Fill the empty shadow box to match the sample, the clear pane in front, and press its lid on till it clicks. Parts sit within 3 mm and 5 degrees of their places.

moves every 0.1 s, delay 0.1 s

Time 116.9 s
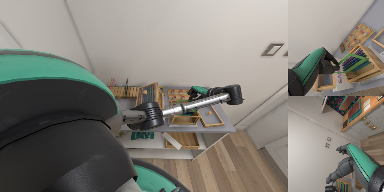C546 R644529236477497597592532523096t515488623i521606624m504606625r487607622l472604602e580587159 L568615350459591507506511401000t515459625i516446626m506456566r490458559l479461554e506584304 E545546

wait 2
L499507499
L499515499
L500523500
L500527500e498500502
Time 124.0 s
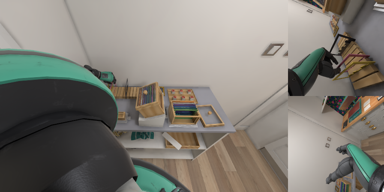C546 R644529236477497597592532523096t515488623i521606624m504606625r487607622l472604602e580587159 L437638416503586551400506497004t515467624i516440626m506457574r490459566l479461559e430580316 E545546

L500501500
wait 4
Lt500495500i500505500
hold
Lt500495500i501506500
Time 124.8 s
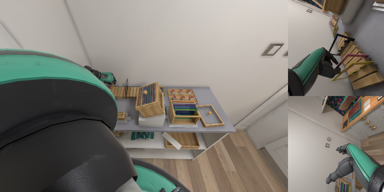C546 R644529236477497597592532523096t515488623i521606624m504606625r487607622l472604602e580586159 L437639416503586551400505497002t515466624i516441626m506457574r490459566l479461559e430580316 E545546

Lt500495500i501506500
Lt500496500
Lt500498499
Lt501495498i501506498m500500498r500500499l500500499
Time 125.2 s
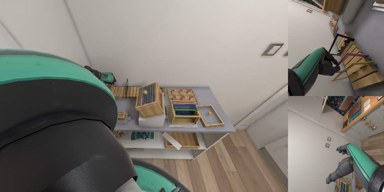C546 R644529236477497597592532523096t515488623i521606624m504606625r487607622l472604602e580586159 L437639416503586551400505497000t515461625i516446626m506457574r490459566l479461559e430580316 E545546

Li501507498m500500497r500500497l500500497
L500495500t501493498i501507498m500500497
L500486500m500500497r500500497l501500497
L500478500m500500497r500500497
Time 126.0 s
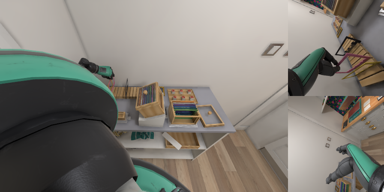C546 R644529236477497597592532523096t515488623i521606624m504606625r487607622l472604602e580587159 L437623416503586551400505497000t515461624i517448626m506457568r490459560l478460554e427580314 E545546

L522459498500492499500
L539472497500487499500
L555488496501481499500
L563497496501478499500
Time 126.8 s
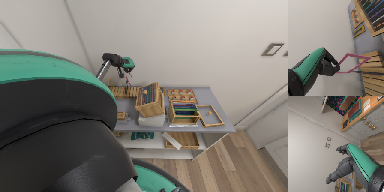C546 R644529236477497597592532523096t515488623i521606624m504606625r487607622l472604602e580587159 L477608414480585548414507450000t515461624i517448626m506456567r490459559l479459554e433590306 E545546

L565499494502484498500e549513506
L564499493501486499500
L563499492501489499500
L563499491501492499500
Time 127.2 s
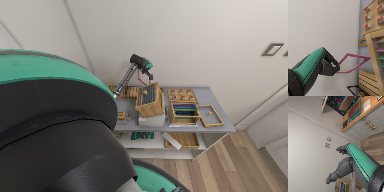C546 R644529236477497597592532523096t515488623i521606624m504606625r487607622l472604602e580587159 L505608411470585544428510431000t515461624i517448626m506456567r490459559l479459554e453596309 E545546

L562499490500494499500
L562499488500496498500
L561499486500496498500
L560499481500495499500e537490502
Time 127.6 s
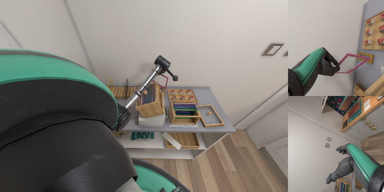C546 R644529236477497597592532523096t515488623i521606624m504606625r487607622l472604602e580587159 L532607406469586541434512426000t515461624i517448626m506456567r490459559l479459554e474595310 E545546

L557499473500492499500e527486508
L550500463500488499500e520485511
L541500455500484499500e519485509
L532500448499481499500e521485506
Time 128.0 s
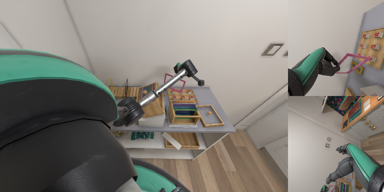C546 R644529236477497597592532523096t515488623i521606624m504606625r487607622l472604602e580587159 L555607392463586536446512416000t515461624i517448626m506456567r490459559l479459554e487589313 E545546

L523500444499479499500e526489496
L516500442499478500500e530495483
L513500440499477500500e532497476
L510500445499479500500
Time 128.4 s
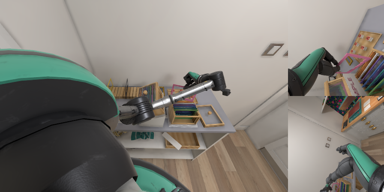C546 R644529236477497597592532523096t515488623i521606624m504606625r487607622l472604602e580587159 L564607368455586524475513404000t515461624i517448626m506456567r490459559l479459554e498585311 E545546

L508500453499482500500
L506503465499486501500
L503508479499491501500e513498484
L501508490e507501489
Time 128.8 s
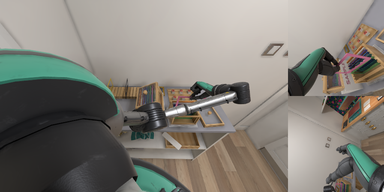C546 R644529236477497597592532523096t515488623i521606624m504606625r487607622l472604602e580587159 L568607349450586513499514401000t515461624i517448626m506456567r490459559l479459554e508583302 E545546

L500505496498499500500
hold
hold
L500499500500500500500
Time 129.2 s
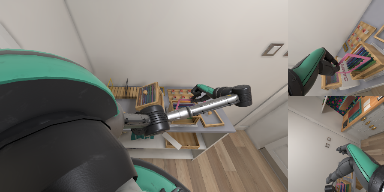C546 R644529236477497597592532523096t515488623i521606624m504606625r487607622l472604602e580587159 L568609347450586510501513401000t515461624i517448626m506456567r490459559l479459554e510583299 E545546

hold
hold
hold
L500499500
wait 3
Lt502493498i501505498m500500499l501501500
hold
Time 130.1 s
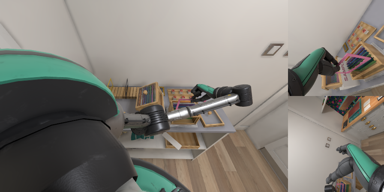C546 R644529236477497597592532523096t515488623i521606624m504606625r487607622l472604602e580587159 L568609347450586510501513401000t515461624i517448626m506456567r490459559l479459554e510583299 E545546

hold
Lt501494498i500502499l501501500
hold
hold
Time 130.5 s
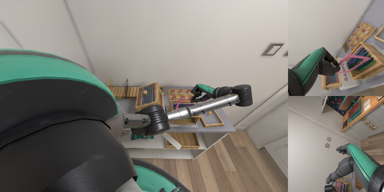C546 R644529236477497597592532523096t515488623i521606624m504606625r487607622l472604602e580587159 L568609347450586510501513401000t515462625i517449625m506456566r490459559l479461554e510583299 E545546

hold
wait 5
L500502501500498500500
L499504501499497500500
L500504501499497501500
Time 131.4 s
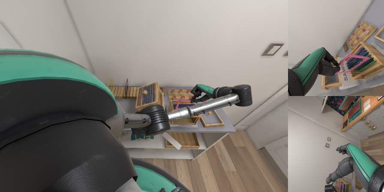C546 R644529236477497597592532523096t515488623i521606624m504606625r487607622l472604602e580587159 L568610347450586509503512401000t515462625i517449625m506456566r490459559l479461554e510583299 E545546

L500504502499497501500
L500504502499498500500
L500505501499498500500
L499506500
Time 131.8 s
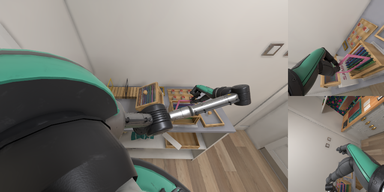C546 R644529236477497597592532523096t515488623i521606624m504606625r487607622l472604602e580587159 L568612348449586506507511401000t515462625i517449625m506456566r490459559l479461554e512582299 E545546

L499506500e498499503
L499506500e497499505
L500505501e498499505
L500504500e499500504
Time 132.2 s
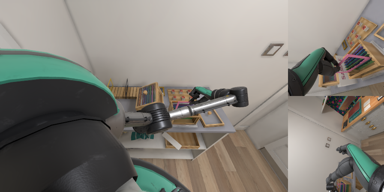C546 R644529236477497597592532523096t515488623i521606624m504606625r487607622l472604602e580587159 L568615348448585505508511401000t515462625i517449625m506456566r490459559l479461554e512581300 E545546

L500502500e499500503
L500500500e499499502
hold
hold
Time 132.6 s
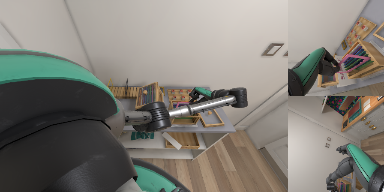C546 R644529236477497597592532523096t515488623i521606624m504606625r487607622l472604602e580587159 L568615348448585505508511401000t515462625i517449625m506456566r490459559l479461554e511581301 E545546

hold
L500507500e499500502
L500515499e498499504
L500522499e497499505
L500527499e498498505
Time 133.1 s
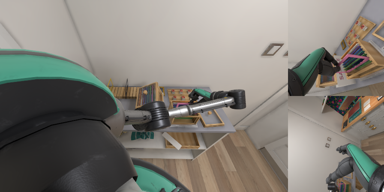C546 R644529236477497597592532523096t515488623i521606624m504606625r487607622l472604602e580587159 L568619348448585505508511401000t515462625i517449625m506456566r490459559l479461554e511581302 E545546

L499529500e499498503
L499526500e501498501
L500520500e502498500
L500515499e501499500
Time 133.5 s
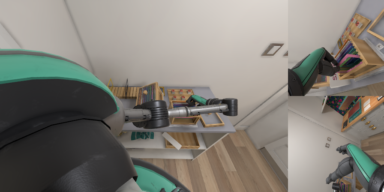C546 R644529236477497597592532523096t515488623i521606624m504606625r487607622l472604602e580587159 L567630348448585505508511401000t515462625i517449625m506456566r490459559l479461554e511580303 E545546

L500511499e501499500
L499509500e501498500
L499505500
hold
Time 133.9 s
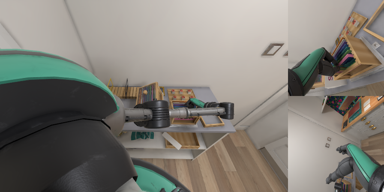C546 R644529236477497597592532523096t515488623i521606624m504606625r487607622l472604602e580586159 L567636347448585505508511401000t515462625i517449625m506456566r490459559l479461554e512579303 E545546

L500500500
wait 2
Lt501495499i501504499
L500500499t500498500i500501500
L500500498t500501500i500499500e499499504
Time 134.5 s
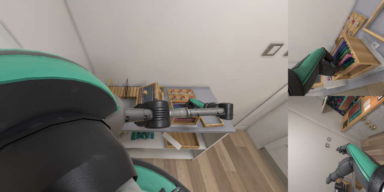C546 R644529236477497597592532523096t515488623i521606624m504606625r487607622l472604602e580587159 L567637348448585505508511401000t515462625i517449625m506456566r490459559l479461554e512579303 E545546

L500500497i500499500e498498505
Lt500503499i500499500e499498503
L500498497t500503500i499498501
L499494497t500506500i499493501m500500501r500500501l500500501
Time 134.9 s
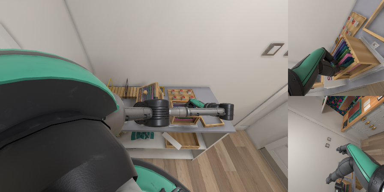C546 R644529236477497597592532523096t515488623i521606624m504606625r487607622l472604602e580586159 L567636347448585506508511401000t515463625i517448626m506456566r490459559l479461554e512578304 E545546

L499488497t500506500i498489499m500501504r500500503l500500503e496498508
L500480500499500500500t500503500i499490498m500500506r500500504
L500474507497501499500t500499500i499495498m500500502l500500503
L501474524491505497500i500501500m500500502l500500503
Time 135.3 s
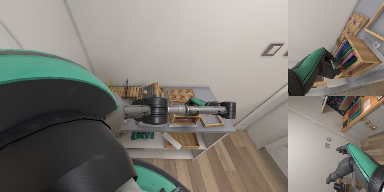C546 R644529236477497597592532523096t515488623i521606624m504606625r487607622l472604602e580587159 L567631346449586505508510401007t515469624i515438625m506456570r491459562l479461556e510577307 E545546

L502477540485509495500t500498500m500500502r499500502l500500502
L502478552481511493500m500501503
L500478557480513492500m500500502r500500502l500500501
L494478555480516491500i500501500
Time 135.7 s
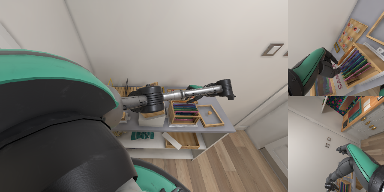C546 R644529236477497597592532523096t515488623i521606624m504606625r487607622l472604602e580587159 L568621361454589493496490401005t515467625i515439625m507456573r490459564l479461559e507571317 E545546

L485479549481518490500r500501501
L474481540484519489500r500501501
L463483532487521488500
L454486525490522487500
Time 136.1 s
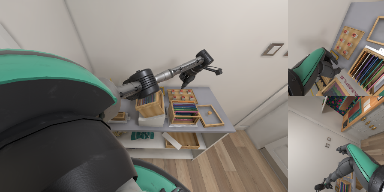C546 R644529236477497597592532523096t515488623i521606624m504606625r487607622l472604602e580587159 L562613382463590478469465412004t515467625i516440625m507456574r490460566l479461560e499564327 E545546

L448487519491523486500e439511516
L446487516491523487500
L446486515492523487500
L446488515492523486500
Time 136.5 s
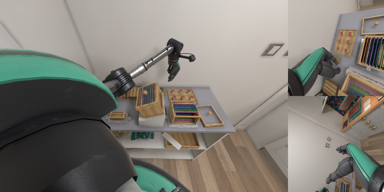C546 R644529236477497597592532523096t515488623i521606624m504606625r487607622l472604602e580587159 L542607391473593476434464434004t515467625i516440625m507456574r490460566l479461560e475568334 E545546

L445489516492523487500
L443491516494522488500
L441494516497521488500
L439499516502519490500
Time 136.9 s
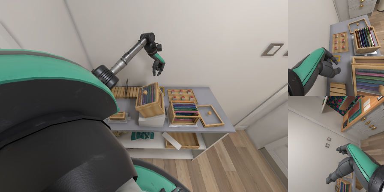C546 R644529236477497597592532523096t515488623i521606624m504606625r487607622l472604602e580587159 L519602398483595474410474464004t515467625i516440625m507456574r490460566l479461560e459567336 E545546

L439503515507517491500
L440507514512513492500
L441511513515510493500e462506485
L442516511519508494500e461511479
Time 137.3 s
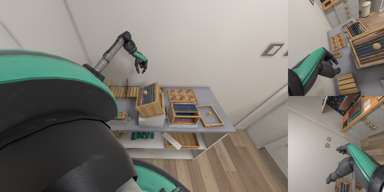C546 R644529236477497597592532523096t515488623i521606624m504606625r487607622l472604602e580587159 L493603405493599487401491486004t515467625i516440625m507456574r490460566l479461560e444565334 E545546

L442519511522506494500e462514473
L443519511524504494500
L444522511524503495500
L450529509521503496500
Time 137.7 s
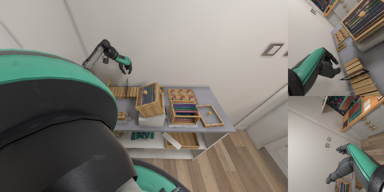C546 R644529236477497597592532523096t515488623i521606624m504606625r487607622l472604602e580586159 L468610411503598519400504495004t515467625i516440625m507456574r490460566l479461560e428571323 E545546

L460536508516502497500
L478540505509501498500
L494539502
L501530500
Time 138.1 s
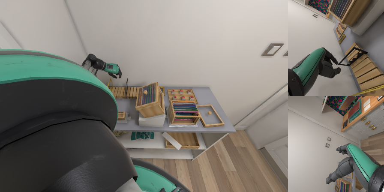C546 R644529236477497597592532523096t515488623i521606624m504606625r487607622l472604602e580587159 L451624415510590542401511500004t515467625i516440625m507456574r490460566l479461560e427577316 E545546

L502519500500500501500
L501510500
L500504499
L500502499
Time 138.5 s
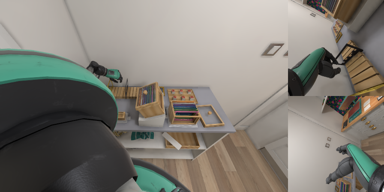C546 R644529236477497597592532523096t515488623i521606624m504606625r487607622l472604602e580587159 L451634415509590542401510500004t515467625i516440625m507456574r490460566l479461560e430579317 E545546

hold
hold
hold
hold
L499504502
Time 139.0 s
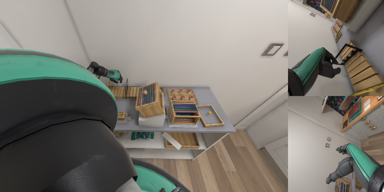C546 R644529236477497597592532523096t515488623i521606624m504606625r487607622l472604602e580587159 L451634415509590542401510500004t515467625i516440625m507456574r490460566l479461560e430579317 E545546

L499508503
L500510502
L500509501
L500505500
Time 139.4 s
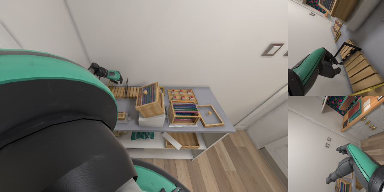C546 R644529236477497597592532523096t515488623i521606624m504606625r487607622l472604602e580587159 L451637416509590542401510500004t515467625i516440625m507456574r490460566l479461560e432578319 E545546

hold
hold
Lt500497500i500502500
L500500500t500494500i501504500
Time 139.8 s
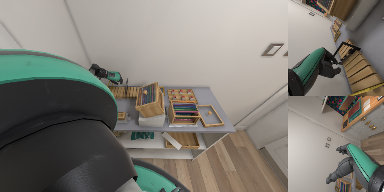C546 R644529236477497597592532523096t515488623i521606624m504606625r487607622l472604602e580587159 L451638416509590542401510500004t515467625i516440625m507456574r490460566l479461560e432578319 E545546

hold
Lt500495500i501504500
Lt500495500i500504501
Lt500496500i500504500
